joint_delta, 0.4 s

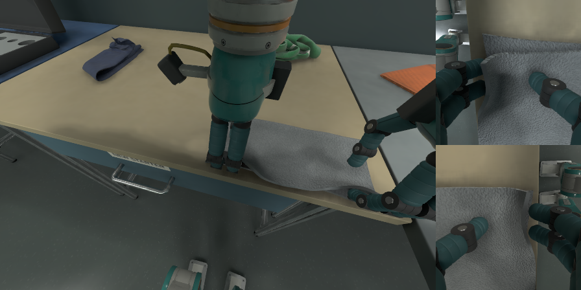R joints 66 57 -71 131 69 -86 -92, 310 -154 186, 1 -1 -100, -100 3 -1, 38, tips 0 -28 145, 12 27 147, -12 27 146. L joints 70 34 -71 117 -113 93 94, 318 34 181, -1 0 -100, 100 -2 -1, 38, tips 0 28 145, 12 -27 146, -12 -27 146. Torso joints 478. Base. Head 15 54. Camera 179 19 373, 57 15 -81, 26 -97 0

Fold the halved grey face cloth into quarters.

R490503494538486492532501t500500500i500500500m500500501 L491497493540491512538501t500501500i500500500m500500501 E500500
